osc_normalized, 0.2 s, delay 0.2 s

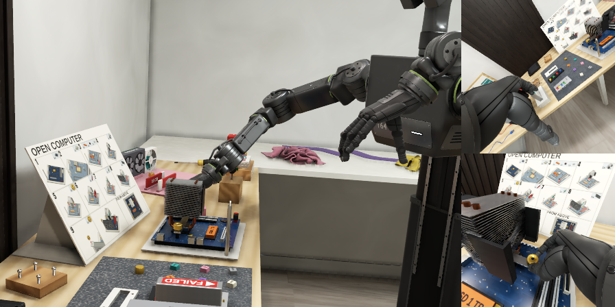R 547 -339 62, 32 47 -82, 84 -54 1, 6, tips 13 28 103, 13 54 105, 6 38 53, -9 36 47, -18 35 43. L 494 294 351, 0 0 -100, -87 50 0, 81, tips 13 10 103, 18 -89 104, 3 -90 105, -11 -90 102, -24 -88 86. Base. Camera 1113 924 513, -47 -86 -20, -88 47 6

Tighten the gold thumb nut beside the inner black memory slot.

[0.000, 0.000, 0.000, 0.000, 0.000, 0.000, 0.75, -0.002, -0.017, -0.002, -0.004, 0.018, 0.000, 0.000, 0.000, 0.000, 0.000, 0.000, 0.000, 0.000, 0.000, 0.000, 0.001, 0.002, -0.001, 0.000, 0.000, 0.000, -1.00, 0.000, 0.000, 0.000, 0.000, 0.000, 0.000, 0.000, 0.000, 0.000, 0.000, 0.000, 0.000, 0.000, 0.000, 0.000, 0.000, 0.000, 0.000]
